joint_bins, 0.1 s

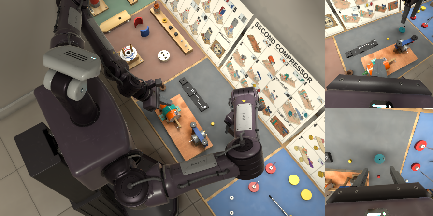R joints 96 18 -127 80 -64 17 -40, 495 -144 96, -15 -7 -99, 21 -98 4, 64. L joints 63 66 -120 140 8 -52 -110, 341 101 132, 56 -31 -77, -49 -87 0, 0. Torso joints 832. Base. Camera 99 -461 1516, 14 37 -92, 87 -49 -7

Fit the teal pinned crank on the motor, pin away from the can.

124 127 129 123 127 128 111 148 128 128 128 128 128 128 128 0 128 128 128 128
